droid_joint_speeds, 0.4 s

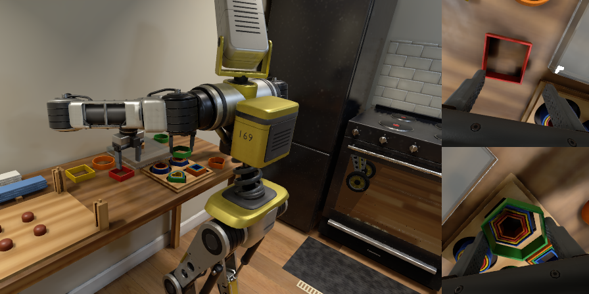R joints 78 31 -94 111 -103 84 -71, 372 -80 73, 0 0 -100, -47 -88 0, 76. L joints 81 40 -97 106 78 -79 78, 416 145 62, 2 0 -100, 16 -99 0, 80. Torso joints 417. Base. Camera -483 687 588, 59 -71 -39, -74 -67 10

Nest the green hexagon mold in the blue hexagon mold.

[-0.02, -0.10, -0.03, -0.04, -0.04, -0.01, 0.01, 0.35, -0.02, 0.08, 0.01, -0.15, 0.04, 0.03, -0.21, 0.27, 0.000, 0.000, 0.000, 0.000]
